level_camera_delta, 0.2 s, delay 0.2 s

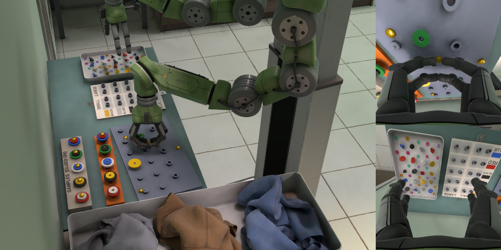R -248 1010 1659, 0 100 0, 38 0 -92, 126, tips 18 -74 147, 18 74 147, -18 74 147, -18 -74 147. L -121 1149 1250, 1 97 -24, 100 0 4, 8, tips 18 13 131, 18 -11 131, -18 -6 130, -18 6 130. Base. Camera 1174, 0 65 76, 100 0 0

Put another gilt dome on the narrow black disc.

R500500500r500500500 L451473487500500500492t500497498i500505498m500503499r500497499 B500500500
